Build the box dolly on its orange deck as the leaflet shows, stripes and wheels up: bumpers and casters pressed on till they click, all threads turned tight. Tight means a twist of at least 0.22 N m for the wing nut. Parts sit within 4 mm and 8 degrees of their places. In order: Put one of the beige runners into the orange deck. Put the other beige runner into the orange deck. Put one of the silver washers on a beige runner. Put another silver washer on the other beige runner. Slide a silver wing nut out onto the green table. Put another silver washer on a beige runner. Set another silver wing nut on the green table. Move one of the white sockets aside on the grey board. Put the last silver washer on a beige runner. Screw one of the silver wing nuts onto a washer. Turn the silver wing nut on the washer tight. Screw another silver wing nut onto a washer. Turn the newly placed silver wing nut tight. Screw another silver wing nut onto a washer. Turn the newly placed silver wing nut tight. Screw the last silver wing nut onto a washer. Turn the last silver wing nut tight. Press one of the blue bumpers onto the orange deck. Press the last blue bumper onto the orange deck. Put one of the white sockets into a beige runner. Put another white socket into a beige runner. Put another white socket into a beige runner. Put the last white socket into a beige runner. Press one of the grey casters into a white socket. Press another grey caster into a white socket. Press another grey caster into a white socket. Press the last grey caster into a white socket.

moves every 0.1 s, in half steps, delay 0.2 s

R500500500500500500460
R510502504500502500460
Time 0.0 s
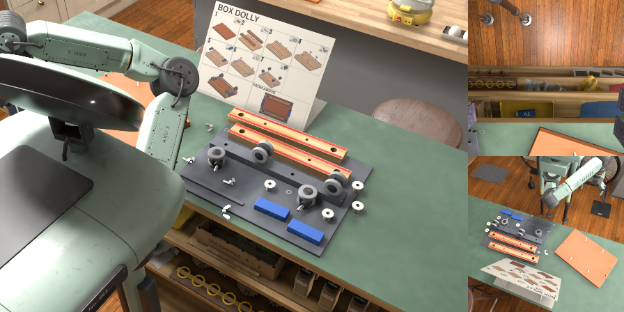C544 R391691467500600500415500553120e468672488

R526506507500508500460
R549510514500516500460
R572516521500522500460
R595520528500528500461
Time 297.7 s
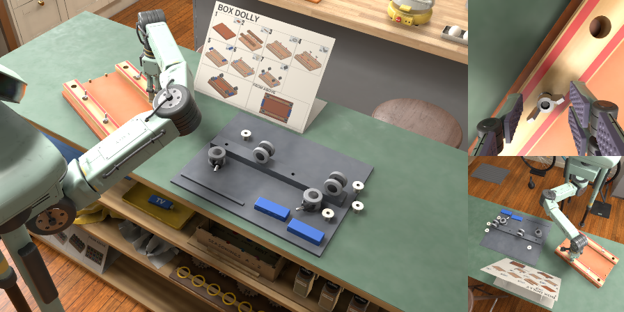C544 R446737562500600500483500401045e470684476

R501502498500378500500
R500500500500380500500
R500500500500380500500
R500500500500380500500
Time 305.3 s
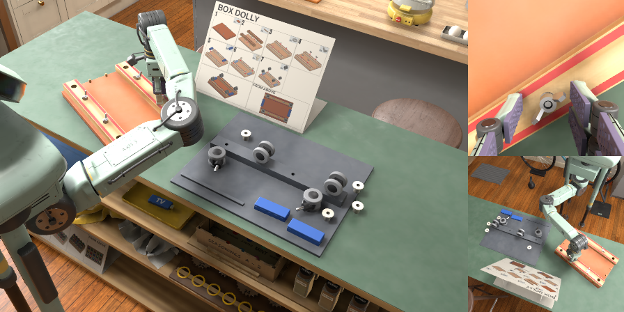C544 R446738562500600500484500599045e473695478

R500500500500378500500
R502498501500380500460
R499500502500382500460
R500502500500390500460
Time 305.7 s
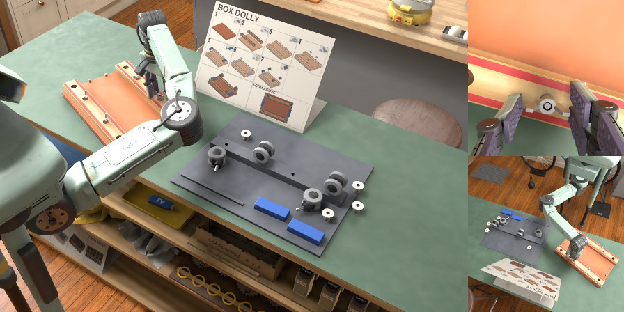C544 R446738562500600500412500548045e472695478

R500500500500430500460
R500500500500482500500
R503500500500546500500
R503500500500594500500
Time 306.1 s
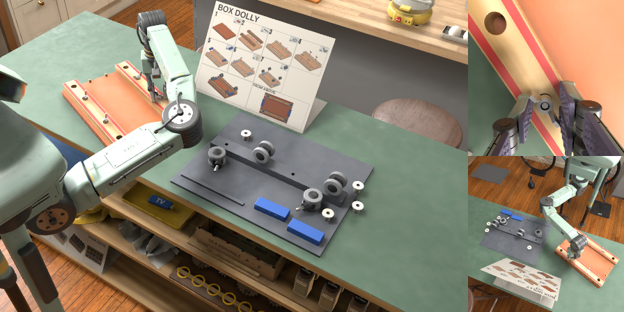C544 R445738563500600500401500486022e473697479

R500500500500618500500
R500500500500622500500
R501500498500622500500
R501500498500622500500
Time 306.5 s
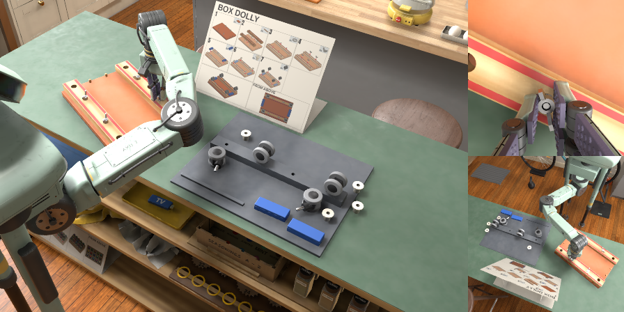C544 R446738562500600500415500552014e472695478

R501500498500618500500
R501500498500618500500
R501500498500622500500
R501500498499622502500
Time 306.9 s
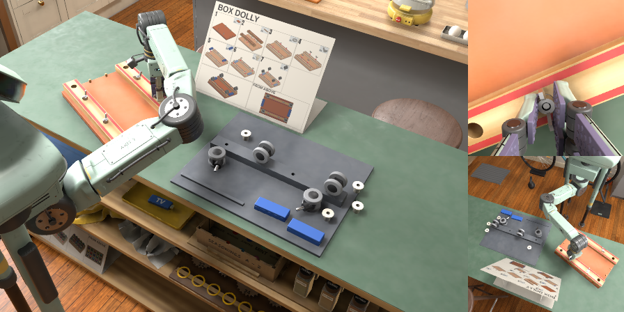C544 R445738562500600500487500599014e472692477

R501500498499620502500
R501500498498620499500
R501500498498620499500
R501500496497620500500e497490497
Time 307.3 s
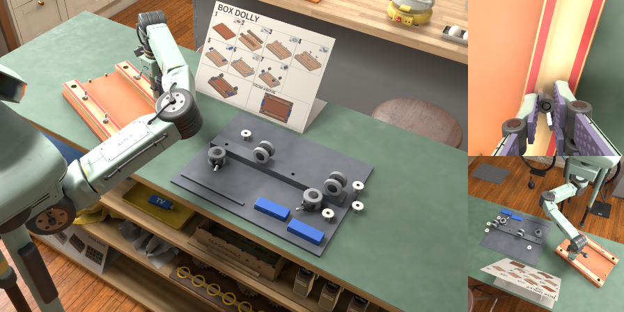C544 R445738563499600501570500571014e471687476

R501500496497618500500
R500500497497620500500e498496499
R500500497497620500500e502508501
R500500497499618502500
